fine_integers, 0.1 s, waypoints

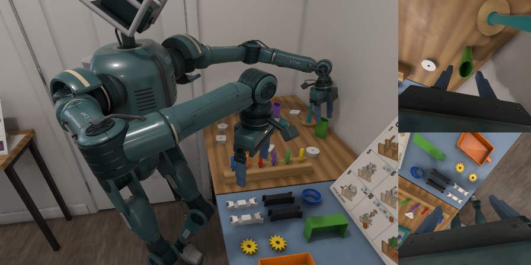R 483 -68 251, 0 0 -100, 0 -100 0, 110. L 516 545 97, 20 -11 -97, 47 88 0, 53. Base. Camera 686 -516 660, -53 66 -53, 80 59 -7
48331,-6805,25060,-31412,5,-10,11000,51614,54502,9745,7029,28288,-831,5341,0,0,0

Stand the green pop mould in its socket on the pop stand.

48349,-6783,25053,-31415,3,-9,11000,51688,54544,7326,7112,28355,-860,1341,-29,27,1
